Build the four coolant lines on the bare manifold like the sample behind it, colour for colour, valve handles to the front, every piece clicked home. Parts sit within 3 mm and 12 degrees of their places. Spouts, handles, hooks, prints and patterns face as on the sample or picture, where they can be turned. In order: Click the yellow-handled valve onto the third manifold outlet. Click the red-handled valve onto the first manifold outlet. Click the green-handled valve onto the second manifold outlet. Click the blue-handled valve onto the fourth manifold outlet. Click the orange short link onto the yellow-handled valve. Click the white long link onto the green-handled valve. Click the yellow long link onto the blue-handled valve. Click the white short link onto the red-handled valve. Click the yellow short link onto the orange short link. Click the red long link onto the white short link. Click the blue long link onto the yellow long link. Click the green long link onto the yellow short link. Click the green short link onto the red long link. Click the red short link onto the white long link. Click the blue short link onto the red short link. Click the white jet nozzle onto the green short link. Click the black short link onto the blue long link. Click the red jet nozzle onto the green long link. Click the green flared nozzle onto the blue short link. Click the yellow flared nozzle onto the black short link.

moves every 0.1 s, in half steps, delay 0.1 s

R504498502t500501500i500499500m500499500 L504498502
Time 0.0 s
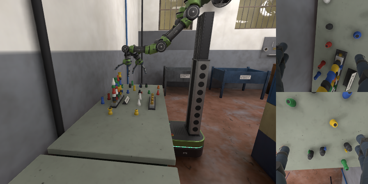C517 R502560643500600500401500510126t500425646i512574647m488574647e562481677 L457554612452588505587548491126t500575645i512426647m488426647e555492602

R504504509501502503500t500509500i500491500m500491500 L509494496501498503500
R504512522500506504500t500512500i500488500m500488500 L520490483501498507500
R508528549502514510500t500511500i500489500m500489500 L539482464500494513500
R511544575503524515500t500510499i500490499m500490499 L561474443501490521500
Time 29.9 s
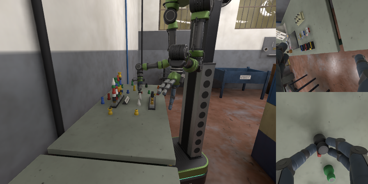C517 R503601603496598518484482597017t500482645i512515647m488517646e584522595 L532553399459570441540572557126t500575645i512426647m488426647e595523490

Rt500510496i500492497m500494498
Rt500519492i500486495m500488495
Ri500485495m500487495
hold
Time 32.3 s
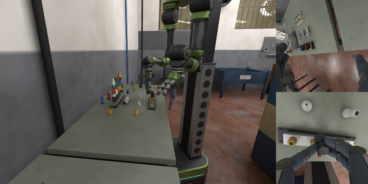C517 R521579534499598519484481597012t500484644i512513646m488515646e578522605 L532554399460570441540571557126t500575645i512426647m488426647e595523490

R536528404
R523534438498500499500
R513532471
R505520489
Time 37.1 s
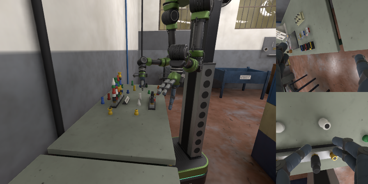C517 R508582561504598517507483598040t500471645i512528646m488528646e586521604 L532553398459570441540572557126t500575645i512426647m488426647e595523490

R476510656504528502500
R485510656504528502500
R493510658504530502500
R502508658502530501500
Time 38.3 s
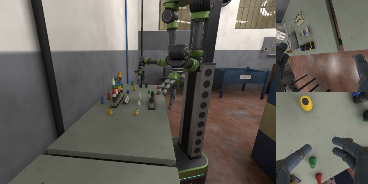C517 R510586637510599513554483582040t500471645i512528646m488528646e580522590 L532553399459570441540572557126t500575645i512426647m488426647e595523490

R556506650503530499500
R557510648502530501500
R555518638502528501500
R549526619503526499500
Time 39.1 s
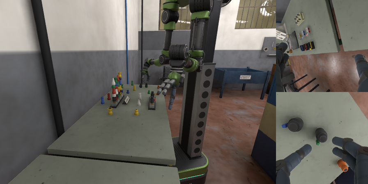C517 R524592677514599510576483563040t500471645i512528646m488528646e567522606 L532553399459570441540572557126t500575645i512426647m488426647e595523490

hold
hold
hold
R501518498t500504500i500496500m500496500
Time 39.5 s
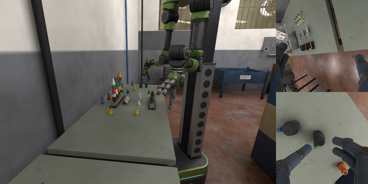C517 R525594679514598511576482562040t500471645i512528646m488528646e567522607 L532553399459570441540572557126t500575645i512426647m488426647e595523490

R501534498t500505500
R501544498t500505500i500496500m500496500
R500540500t500505500i500496500m500496500
R500526500t500505500i500496500m500496500
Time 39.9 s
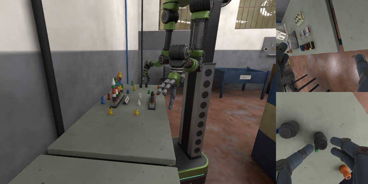C517 R525599678514598511576482562031t500476645i512524646m488524646e567522607 L532553399459570441540572557126t500575645i512426647m488426647e595523490

Rt500505500i500496500m500496500
Rt500505500i500496500m500496500
Rt500505500i500496500m500496500
Rt500505500i500496500m500496500
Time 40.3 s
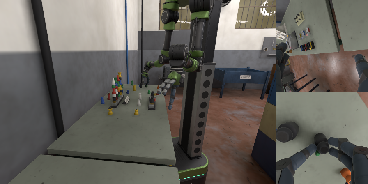C517 R525601678514598511576482562019t500482646i512519646m488519646e566522608 L532553399459570441540572557126t500575645i512426647m488426647e595523490

Rt500505500i500496500m500496500
Rt500501500i500501500m500500501
Rt500509496i500493498m500493498
Rt500518491i500486494m500486494
Rt500524487i500480492m500480491
hold
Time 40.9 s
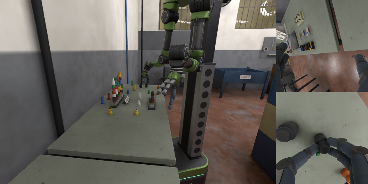C517 R525601678514598511576482562014t500486645i512517646m488518647e566522608 L532553399459570441540572557126t500575645i512426647m488426647e595523490

Rm500481492
hold
hold
R502484501500498500500
R500464496
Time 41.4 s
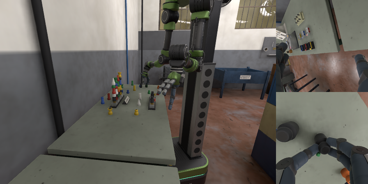C517 R525601678514598511576482562013t500487644i512517646m488517646e566522608 L532553399459570441540572557126t500575645i512426647m488426647e595523490

R494436481500494500500
R487414460500490500500
R476406429500484500500
R466412399500476500500
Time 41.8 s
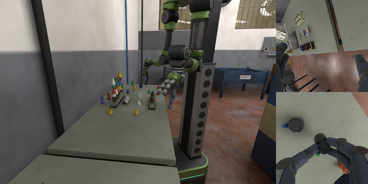C517 R523591675513598512574482565013t500487644i512517646m488517646e568522605 L532553399459570441540572557126t500575645i512426647m488426647e595523490

R457428377500470500500
R455442364500466500500
R453454359499466497500
R455464356499464497500
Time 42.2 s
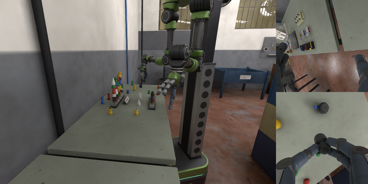C517 R516579655511598515562481576013t500487644i512517646m488517646e574522595 L532553399460570441540572557126t500575645i512426647m488426647e595523490

R457474352498462499500
R460480349498462499500
R463486348498460499500
R468490347500460500500t500521490i500481492m500480492
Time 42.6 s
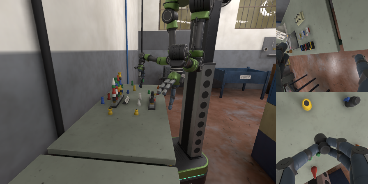C517 R509575631510598517545480587013t500487644i512517646m488517646e582522590 L532553399460570441540572557126t500575645i512426647m488426647e595523490

R476494346499458502500
R481496344499460502500
R491500342497458501500
R498502342498458499500
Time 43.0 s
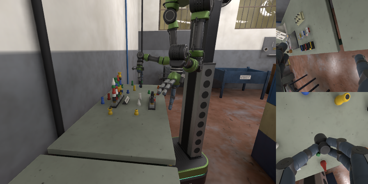C517 R504573606506598520523479595013t500486644i512516646m488517646e589521593 L532553399460570441540572557126t500575645i512426647m488426647e595523490

R509504343498458499500
R519504345498460499500
R531506347497460501500
R542508348497460501500
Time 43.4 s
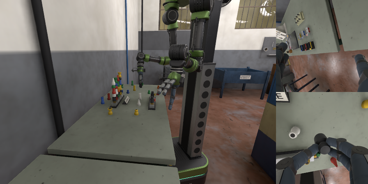C517 R506574580502598521500479598013t500486644i512516646m488517646e590521600 L532553399460570441540572557126t500575645i512426647m488426647e595523490

R553512352498462499500
R565514356498462499500
R576518361498464499500
R583522369498464499500
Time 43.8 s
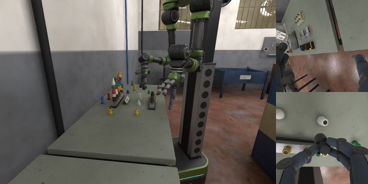C517 R514575556497598521479479595013t500486644i512516646m488517646e586521606 L532553399460570441540572557126t500575645i512426647m488426647e595523490

R582532385498468499500
R575540401496474498500
R558544431496482498500
R537542458498488499500
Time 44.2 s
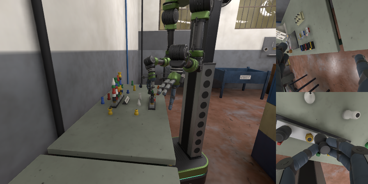C517 R527581537494598520463479590013t500486644i512516646m488517646e580522608 L532554398459570441540571557126t500575645i512426647m488426647e595523490

R519530481498494499500
hold
hold
hold
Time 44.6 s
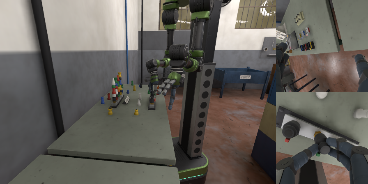C517 R530585534493598520459479589013t500486644i512516646m488517646e579522607 L532554398459570441540571557126t500575645i512426647m488426647e595523490

hold
R503508504
R502516505498502499500
R502526505
R503530504
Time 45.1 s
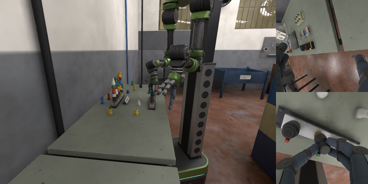C517 R530586534494598519459480589013t500486644i512516646m488517646e579522607 L532554398459570441540571557126t500575645i512426647m488426647e595523490

R502532501
R502534501
R502534501
R503534504
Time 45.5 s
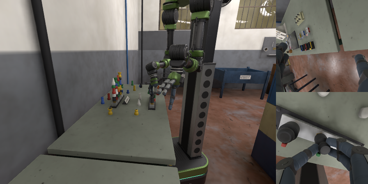C517 R530591534494598519460481590013t500487644i512516646m488517646e579522607 L532553398459570441540572557126t500575645i512426647m488426647e595523490

R502532505t500521489i500482493m500481493
R502530505
R502520505
R501510507
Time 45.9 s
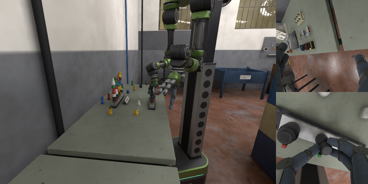C517 R530592533493598518460480590012t500489643i512518645m488519646e578522607 L532553399459570441540572557126t500575645i512426647m488426647e595522490

R501502507
R499496506
R500496504
hold
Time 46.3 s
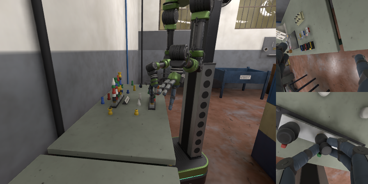C517 R530591533494598519460480590013t500488643i512517645m488518646e579522607 L532554398459570441540571557126t500575645i512426647m488426647e595523490

hold
R501498503
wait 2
Rt500512495i500491497m500491497
Rt500501500i500500501m500499500
Rt500498500i500501500m500501500
Rt500497500i500503500m500503500
Rt500497500i500504500m500504500
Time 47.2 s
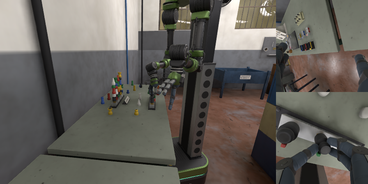C517 R530591534494598519460480590016t500485644i512518646m488519647e579522607 L532553398459570441540572557126t500575645i512426647m488426647e595523490

Rt500490501i500509500m500508500
Rt500486501i500510500m500510500
Rt500489501i500506500m500506500
hold
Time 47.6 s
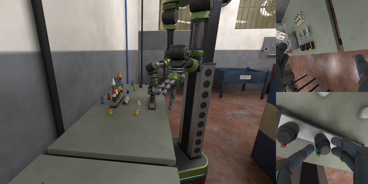C517 R530591534494598519460480590036t500474645i512527646m488527647e579522607 L532554398459570441540571557126t500575645i512426647m488426647e595523490

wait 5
R504492502
R504476502
R496458512500504500500
R482448527500512500500
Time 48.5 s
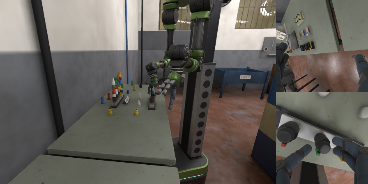C517 R530590534494598519460480590040t500471645i512528646m488528647e579522607 L532554398459570441540571557126t500575645i512426647m488426647e595523490

R462452557502524501500
R442464587501540503500
R427480616502552501500
R420492630502560501500
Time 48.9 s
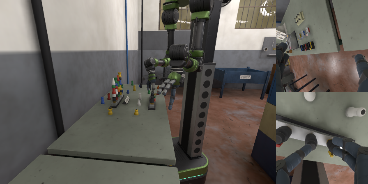C517 R525582541496598519470480593040t500471645i512528646m488528647e582521609 L532554398459570441540571557126t500575645i512426647m488426647e595523490

R420500639504562502500
R425506646504564502500
R432508650504566502500
R439508653504570502500
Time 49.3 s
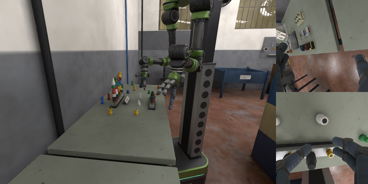C517 R512582563503598520504480598040t500471645i512528646m488528647e589521606 L532553399459570441540572557126t500575645i512426647m488426647e595523490

R451510657504570502500
R461510660503572504500
R471510662501572503500
R480510665501572503500
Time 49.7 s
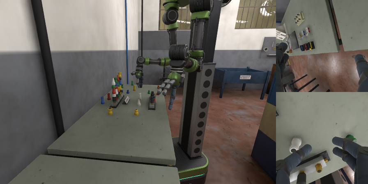C517 R503583588510598518541479589040t500471645i512528646m488528647e590521599 L532554398459570441540571557126t500575645i512426647m488426647e595523490

R489510665502572501500
R497510665502572501500
R503510666502572501500
R509508666503572504500
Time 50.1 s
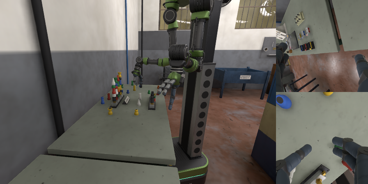C517 R500585614516598512573480565040t500471645i512528646m488528647e586521593 L532553399459570441540572557126t500575645i512426647m488426647e595523490

R516508666503572504500
R521508666503572504500
R522508667504572502500
R525508666502570501500
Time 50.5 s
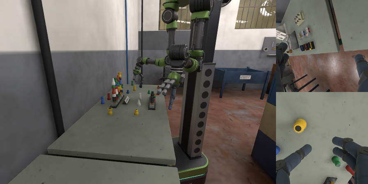C517 R501586641518598505593481530040t500471645i512528646m488528647e578522593 L532553399459570441540572557126t500575645i512426647m488426647e595523490

R526512659502566501500
R525518648502562501500
R522528619504550502500
R515534580504534500500
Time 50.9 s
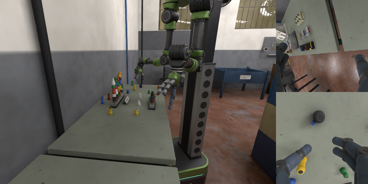C517 R505588666518598498598482493040t500471645i512528646m488528647e568522601 L532553399459570441540572557126t500575645i512426647m488426647e595523490

R509530543503518499500
R504520518502508501500
hold
hold
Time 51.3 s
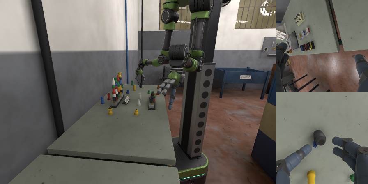C517 R507593677518598496596482478040t500471645i512528646m488528647e565522607 L532553399459570441540572557126t500575645i512426647m488426647e595523490

hold
R502516496t500504500i500496500m500496500
R502534496m500495500
R502544496t500504500i500496500m500495500
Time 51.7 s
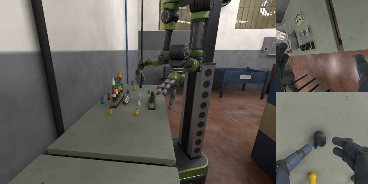C517 R507594677517598496596483478039t500472645i512527646m488528647e565522607 L532553399459570441540572557126t500575645i512426647m488426647e595523490

R503540499t500504500i500496500m500495500
R503528499t500504500i500496500m500495500
Rt500504500i500496500m500495500
Rt500504500i500496500m500495500
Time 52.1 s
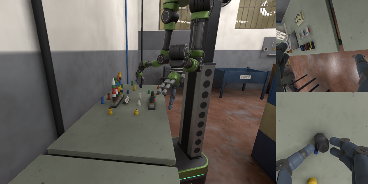C517 R507601677517598496596482478028t500477645i512522646m488522647e564522608 L532553399459570441540572557126t500575645i512426647m488426647e595523490

Rt500504500i500496500m500495500
Rt500504500i500496500m500495500
Rt500504500i500496500m500495500
Rt500504500i500496500m500500499
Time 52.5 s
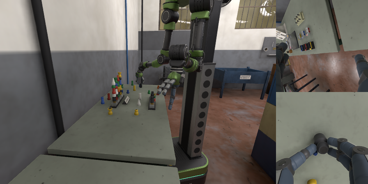C517 R507602676517598496596483478018t500481645i512518646m488516647e564522608 L532553399459570441540572557126t500575645i512426647m488426647e595523490

Rt500499500i500496500m500500499
Rt500508497i500494498m500492497
Rt500517492i500488495m500484494
Rt500518492i500488495
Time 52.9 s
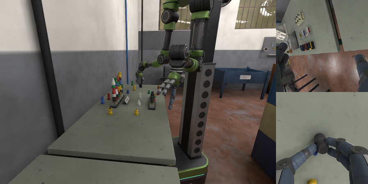C517 R507602676517598496596483478016t500482645i512516647m488516646e564522608 L532553399459570441540572557126t500575645i512426647m488426647e595523490

Rm500486495
hold
hold
R501482498i500488495
R500462496500498500500
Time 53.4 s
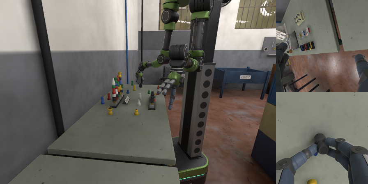C517 R507602676517598496596483478013t500484644i512515646m488514646e564522608 L532553399459570441540572557126t500575645i512426647m488426647e595523490

R498432477500486500500
R493412452500472500500
R488406418500450500500
R484414386500434500500t500518492i500486494m500485494
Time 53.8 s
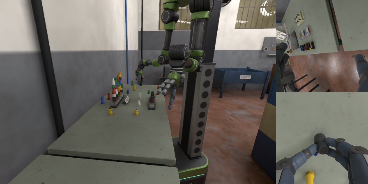C517 R506593674517598498597483484013t500484644i512515646m488514646e566522604 L532553399459570441540572557126t500575645i512426647m488426647e595523490

R480430364499424497500t500521490i500485493m500483493
R479446352499420497500t500523489i500483492m500481492
R480460346499420497500
R482472342499420497500
